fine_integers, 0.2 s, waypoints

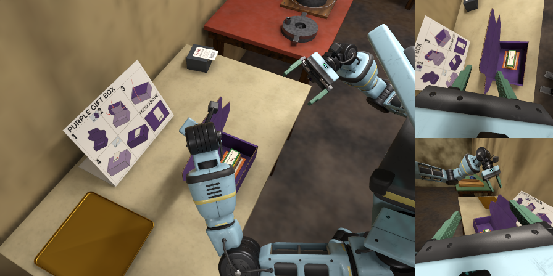R 473 -90 401, 20 97 -14, 92 -14 37, 110. L 623 221 347, 45 -47 -76, -89 -18 -42, 54. Base. Camera 231 662 1107, 38 -47 -80, -77 -63 0
47319,-9014,40055,-12770,-15341,-15289,11000,62340,22147,34696,21329,-19827,10784,5418,0,0,0

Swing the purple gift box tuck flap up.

47338,-9030,40080,-12768,-15343,-15291,11000,62599,21894,34278,21336,-19824,10788,5418,-1,21,0
